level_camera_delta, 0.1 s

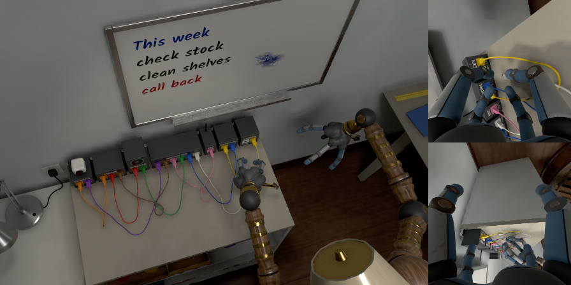R 532 1660 870, -50 86 -6, -52 -36 -77, 195, tips 0 -110 179, 109 0 179, 0 109 179, -109 0 179. L 229 1689 786, 10 61 78, 65 56 -52, 42, tips 0 31 179, 30 0 178, 0 -31 179, -31 0 179. Base. Camera 1755, 4 88 47, 100 -4 0

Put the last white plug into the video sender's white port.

R500500500500500500500t500500500m500500500r500500500 L498505507500491500501t500501500i500500500m500500500r500500500
